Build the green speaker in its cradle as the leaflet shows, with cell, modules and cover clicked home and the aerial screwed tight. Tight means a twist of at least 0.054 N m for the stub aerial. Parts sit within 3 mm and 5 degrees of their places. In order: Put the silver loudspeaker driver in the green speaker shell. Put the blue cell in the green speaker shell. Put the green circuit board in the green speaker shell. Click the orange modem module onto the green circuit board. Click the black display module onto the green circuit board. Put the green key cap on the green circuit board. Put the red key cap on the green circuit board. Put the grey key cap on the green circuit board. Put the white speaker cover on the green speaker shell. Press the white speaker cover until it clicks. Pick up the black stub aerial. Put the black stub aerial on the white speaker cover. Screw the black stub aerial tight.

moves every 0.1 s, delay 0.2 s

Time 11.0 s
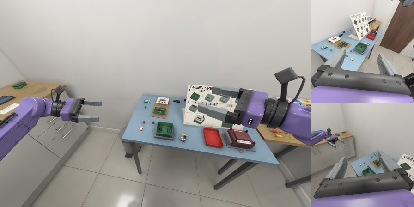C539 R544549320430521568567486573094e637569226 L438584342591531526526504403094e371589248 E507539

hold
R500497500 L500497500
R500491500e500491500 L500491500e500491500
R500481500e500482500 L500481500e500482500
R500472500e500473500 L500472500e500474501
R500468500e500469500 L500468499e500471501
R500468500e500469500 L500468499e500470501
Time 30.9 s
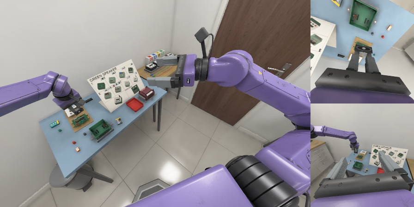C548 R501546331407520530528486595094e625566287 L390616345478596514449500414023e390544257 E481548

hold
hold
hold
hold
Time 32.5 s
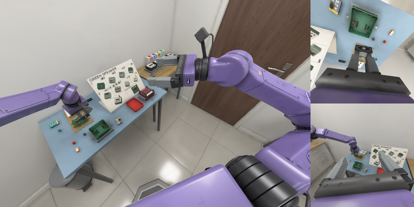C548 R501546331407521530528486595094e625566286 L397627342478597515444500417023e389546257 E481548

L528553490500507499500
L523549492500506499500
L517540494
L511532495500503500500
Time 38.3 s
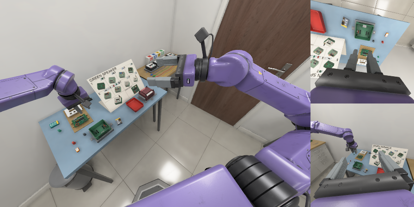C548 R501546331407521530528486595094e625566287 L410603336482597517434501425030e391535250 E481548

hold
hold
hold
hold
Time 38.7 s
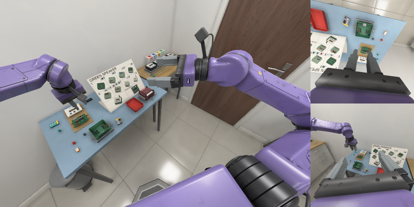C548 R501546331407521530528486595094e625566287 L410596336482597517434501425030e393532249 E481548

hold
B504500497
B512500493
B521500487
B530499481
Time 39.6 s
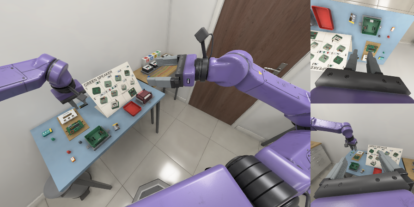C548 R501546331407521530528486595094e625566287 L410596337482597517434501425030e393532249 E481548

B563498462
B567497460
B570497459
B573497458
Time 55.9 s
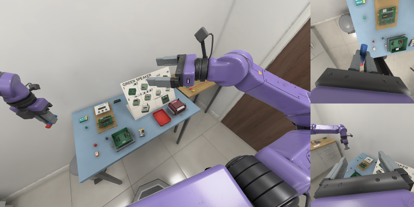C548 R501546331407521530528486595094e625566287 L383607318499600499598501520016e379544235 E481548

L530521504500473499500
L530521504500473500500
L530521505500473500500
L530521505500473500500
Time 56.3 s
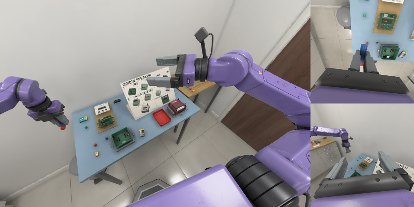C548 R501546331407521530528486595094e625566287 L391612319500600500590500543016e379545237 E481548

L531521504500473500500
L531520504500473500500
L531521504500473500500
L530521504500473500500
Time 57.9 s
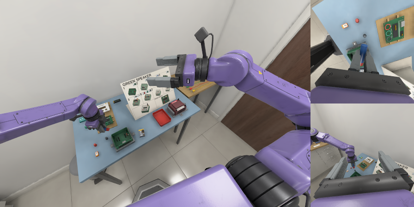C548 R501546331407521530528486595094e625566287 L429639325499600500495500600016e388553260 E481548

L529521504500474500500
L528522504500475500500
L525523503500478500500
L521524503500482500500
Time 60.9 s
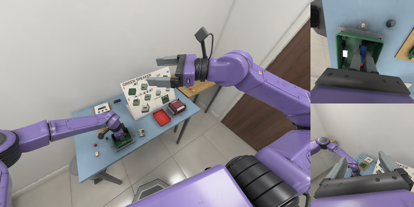C548 R501546331407521530528486595094e625566287 L446668327501600501447500585016e397571273 E481548

L500515499
L500516499
hold
hold
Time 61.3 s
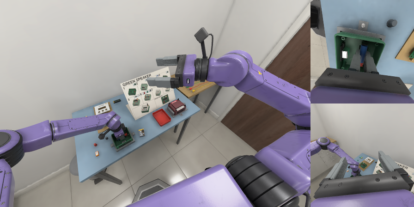C548 R501546331407520530528486595094e624566288 L446669328501600502447499585016e397571275 E481548

hold
L500507499
L500499499500500500500
L500498499
L500497499
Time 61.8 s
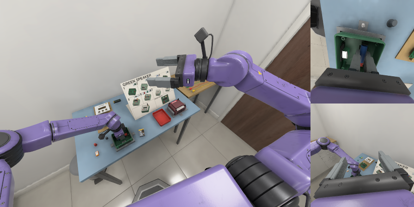C548 R501546331407520530528486595094e624566288 L446669328501600502447499585016e397571274 E481548

hold
hold
L500498500
hold
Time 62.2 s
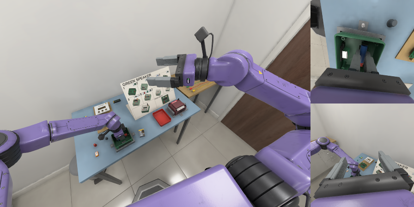C548 R501546330407521530528486595094e625566286 L446669327501600502447499585016e397570273 E481548

hold
hold
hold
L500501500
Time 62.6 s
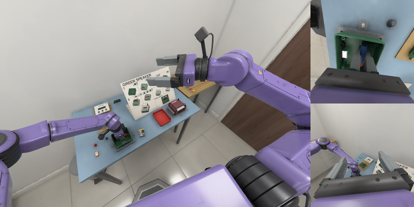C548 R501546331407521530528486595094e625566286 L446668327501600502447499585016e397570273 E481548

L500502500500500500510
hold
hold
hold
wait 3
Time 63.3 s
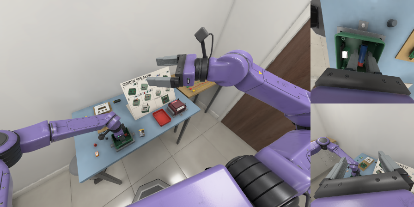C548 R501546331407521530528486595094e625566287 L446669327501600502447499585026e397570273 E481548

L500496500
L500491500
L500482500
L500473499
L498465500499501500500
L496461502499503501500
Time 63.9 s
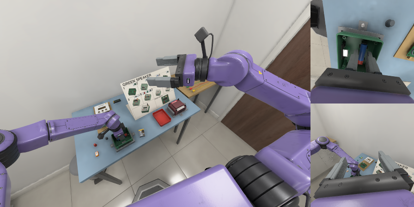C548 R501546331407521530528486595094e625566286 L446666327501600502447499585026e397569272 E481548

L492462504498506502500
L490467506497509504500
L486474508496513506500
L484482509496516508500
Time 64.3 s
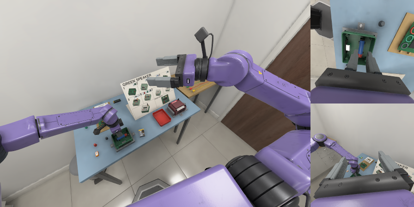C548 R501546331407521530528486595094e625566287 L444653328499600501451499587026e395561270 E481548

L481490510496519510500
L479495512496521511503
L477498513497522512500
L476499514497523513500
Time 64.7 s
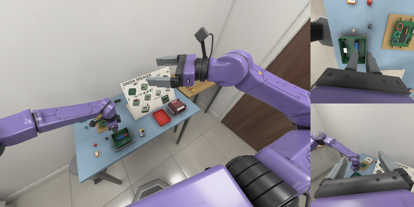C548 R501546331407521530528486595094e625566287 L440649330491600498465499594026e398558271 E481548

L476499514498523513500
L476500515498523513503
L476500516499523513500
L476500516500523513500
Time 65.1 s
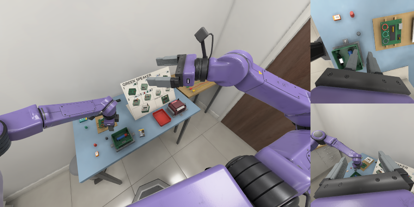C548 R501546331407521530528486595094e625566287 L433649334478598498489499599032e402556274 E481548

L476500516501523513500
L476500517502523513503
L476500517503523513500
L476499517503523512500
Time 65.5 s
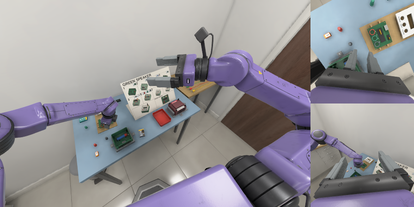C548 R501546331407521530528486595094e625566287 L425649339465594505513500599035e406554276 E481548

L477499517504523512500
L477499518505523512503e501493498
L478499518506523511500
L478499518506523511500
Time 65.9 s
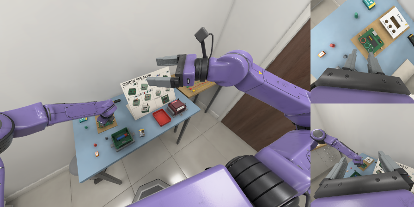C548 R501546331407521530528486595094e625566287 L418649345456588518537500593038e406553276 E481548

L478499518507523511500
L479499519508523511500
L479499519508523510500
L480499519509523509500
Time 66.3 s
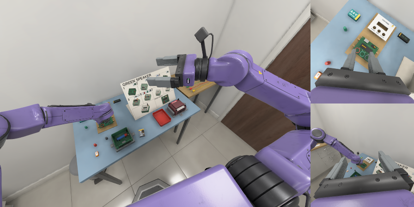C548 R501546331407521530528486595094e625566287 L410648351453580537561499579038e405551274 E481548

L481499518509523508500
L482501517509522508500
L485505514508519507500
L487510512507516505500
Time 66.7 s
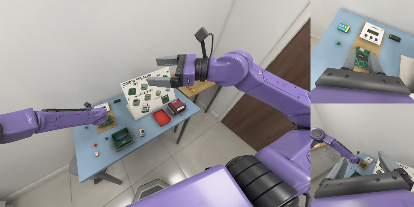C548 R501546331407521530528486595094e625566287 L404648357457571555578500562038e401552272 E481548

L491513509505512504500
L493514506504508503500
L496513503
L498510502
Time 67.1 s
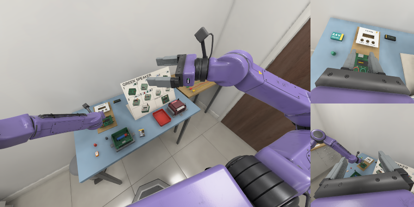C548 R501546331407521530528486595094e625566287 L401651360462566565586500551038e399554271 E481548

L499506501501501500500
L500503500
L500501500
hold
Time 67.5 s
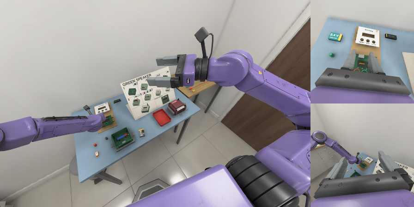C548 R501546331407521530528486595094e625566287 L400654361463564567587500549038e398558271 E481548

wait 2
L499504503
L498508505
L497514508500501500500
L496519510
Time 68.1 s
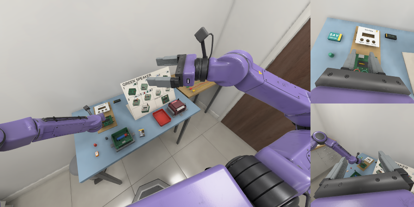C548 R501546331407521530528486595094e625566287 L400655362463564567587500548038e398559271 E481548

L495522511
L496523509
L497521507
L498517505
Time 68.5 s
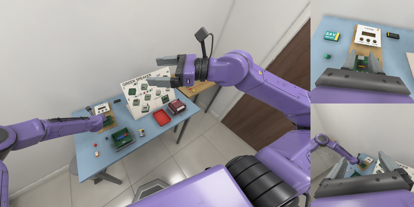C548 R501546331407521530528486595094e625566287 L399660364463564567588500548038e398563273 E481548

L499512503
L500508501
hold
hold
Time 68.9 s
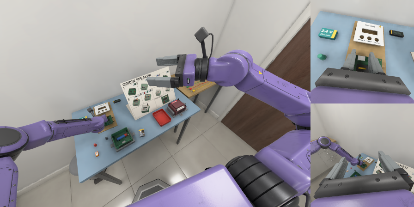C548 R501546331407521530528486595094e625566287 L398666366463564567588500548038e400568275 E481548

hold
hold
L500500500500500500462
hold
hold
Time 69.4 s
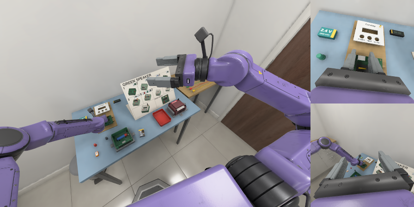C548 R501546331407521530528486595094e625566287 L398666366463564567588500548038e400569275 E481548

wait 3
L500496499e501494500
L500490499
L504481496
L509475492
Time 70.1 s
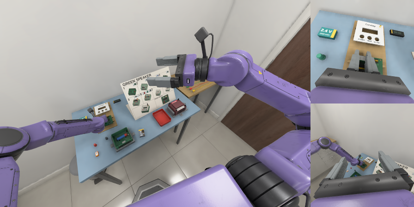C548 R501546331407521530528486595094e625566286 L399666366463564567588500548021e400568275 E481548

L517470484
L525468476500499500500
L534469467
L542471460500498500500e507464493
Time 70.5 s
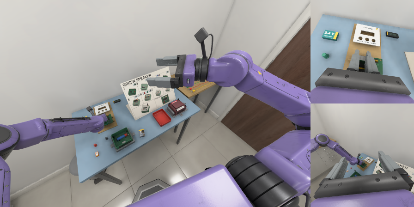C548 R501546331407521530528486595094e625566286 L402659363464564567588500548021e399563274 E481548

L548475454
L551477450499498500500
L553479449499497500500
L553481449
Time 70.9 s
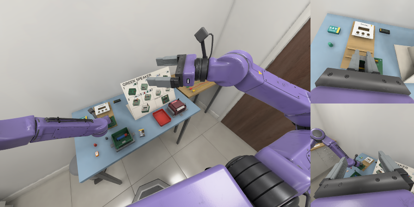C548 R501546331407521530528486595094e625566287 L414650351463564567587500549021e400552271 E481548

L551487450500497500500
L547494454e528487511
L540505461
L532514469
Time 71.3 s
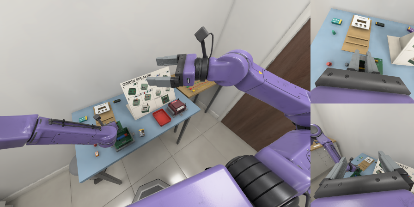C548 R501546331407521530528486595094e625566287 L430644336461565566586499551021e405544271 E481548

L523521478499499500500
L515522486
L508519492
L504513496
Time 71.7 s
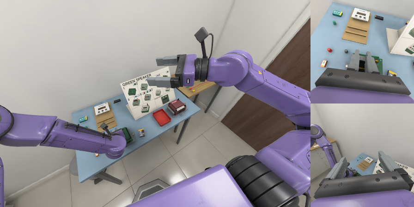C548 R501546331407521530528486595094e625566287 L440649326460565565585500552021e414546277 E481548

L501508498
hold
hold
hold
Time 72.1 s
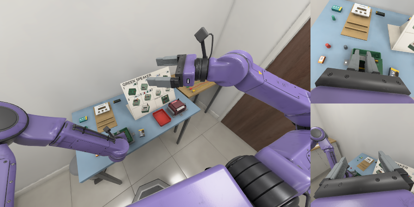C548 R501546331407521530528486595094e625566287 L441652325460565565585500553021e416548279 E481548

L500500500
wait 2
L499500502
L498501504
L495501508501499500500
L494502511
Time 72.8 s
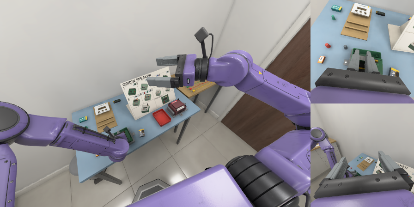C548 R501546331407521530528486595094e625566287 L441653325460565565585500553021e415549279 E481548

L493503512
L493504511
L494506509
L496508506
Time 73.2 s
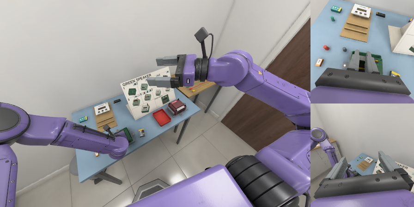C548 R501546331407521530528486595094e625566287 L439653328459564565585500553021e415550279 E481548

L498510504
L500512502
L500512501
L500513500
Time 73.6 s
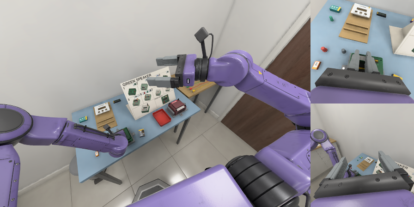C548 R501546331407521530528486595094e625566287 L438656330459564565585500553021e414552279 E481548

L500511500
L500510500
L500507500
hold
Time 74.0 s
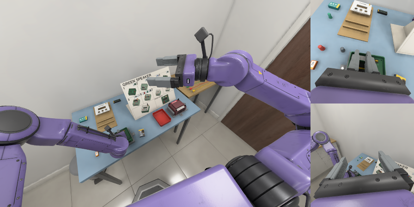C548 R501546331407521530528486595094e625566286 L438660331459564565585500553021e415555281 E481548

L500502500
hold
hold
L500501500500500500510
L500500500500500500507
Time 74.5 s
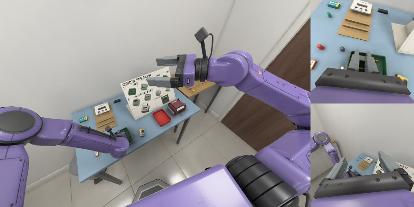C548 R501546331407521530528486595094e625566287 L438661331459564565585500553021e415556281 E481548

hold
L500498500
L500496500
L500493500
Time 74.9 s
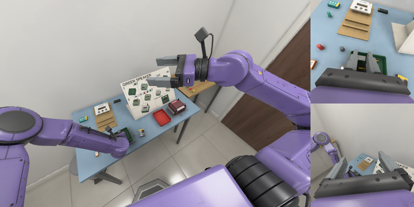C548 R501546331407521530528486595094e625566286 L438661331459564565585500553028e415556281 E481548

L500487500e502489497
L500482500
L500479499
L500479499
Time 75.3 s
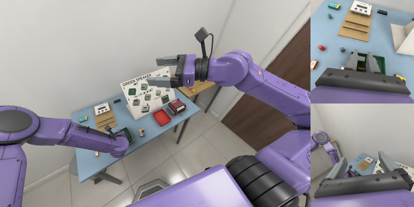C548 R501546331407521530528486595094e625566286 L438659331459564565585500553028e415555281 E481548

L500482500
L500486500
hold
hold
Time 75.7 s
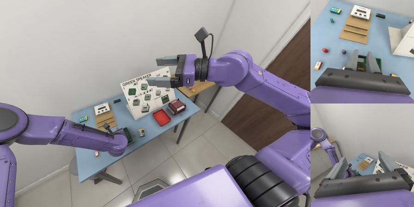C548 R501546331407521530528486595094e625566287 L438652331459564565585500553028e414549278 E481548

hold
L500499500
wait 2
Le492507499
Le476521495
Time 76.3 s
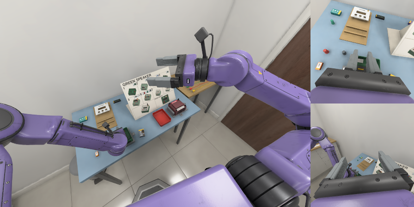C548 R501546331407521530528486595094e625566287 L438651331459564565585500553028e414548278 E481548

Le462536491
L500500500e454546486
L499500500e455552483
Le459556480
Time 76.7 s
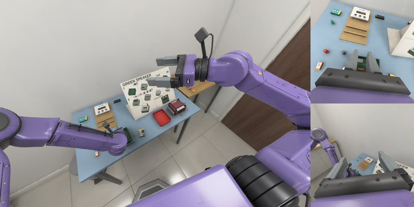C548 R501546331407521530528486595094e625566287 L438651331459564565585500553028e408552277 E481548

Le465559478
Re500500500 Le470559476
Le474563473
Le477567470
